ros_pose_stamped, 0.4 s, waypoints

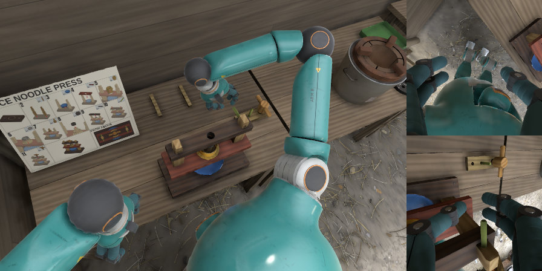R 396 -337 268, -20 -46 -87, -31 -81 50, 20, tips 0 -19 146, 12 18 147, -12 18 147. L 291 148 402, 0 1 -100, 39 -92 -1, 71, tips 0 45 146, 12 -43 147, -12 -43 147. Base. Camera 156 127 1020, 25 -38 -89, -73 -68 9
right_pose: {position: {x: 0.3964, y: -0.3365, z: 0.2685}, orientation: {x: 0.950, y: -0.177, z: -0.060, w: 0.251}}
right_gripper: {position: 0.0201}
right_thumb: {thumb_x: 0.0000, thumb_y: -0.0191, thumb_z: 0.1457}
right_index: {index_x: 0.0115, index_y: 0.0180, index_z: 0.1470}
right_middle: {middle_x: -0.0115, middle_y: 0.0182, middle_z: 0.1467}
left_pose: {position: {x: 0.2912, y: 0.1484, z: 0.4023}, orientation: {x: -0.980, y: -0.199, z: 0.001, w: 0.004}}
left_gripper: {position: 0.0706}
left_thumb: {thumb_x: 0.0000, thumb_y: 0.0445, thumb_z: 0.1456}
left_index: {index_x: 0.0115, index_y: -0.0433, index_z: 0.1467}
left_middle: {middle_x: -0.0115, middle_y: -0.0431, middle_z: 0.1467}
base: {forward: 0.0000, left: 0.0000, turn_left: 0.000}

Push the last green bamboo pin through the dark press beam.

right_pose: {position: {x: 0.3668, y: -0.3209, z: 0.2655}, orientation: {x: 0.950, y: -0.177, z: -0.059, w: 0.251}}
right_gripper: {position: 0.0204}
right_thumb: {thumb_x: 0.0000, thumb_y: -0.0195, thumb_z: 0.1459}
right_index: {index_x: 0.0115, index_y: 0.0181, index_z: 0.1470}
right_middle: {middle_x: -0.0115, middle_y: 0.0187, middle_z: 0.1471}
left_pose: {position: {x: 0.2914, y: 0.1484, z: 0.4024}, orientation: {x: -0.980, y: -0.199, z: 0.001, w: 0.004}}
left_gripper: {position: 0.0710}
left_thumb: {thumb_x: 0.0000, thumb_y: 0.0447, thumb_z: 0.1456}
left_index: {index_x: 0.0115, index_y: -0.0434, index_z: 0.1466}
left_middle: {middle_x: -0.0115, middle_y: -0.0434, middle_z: 0.1467}
base: {forward: -0.0002, left: -0.0001, turn_left: 0.000}
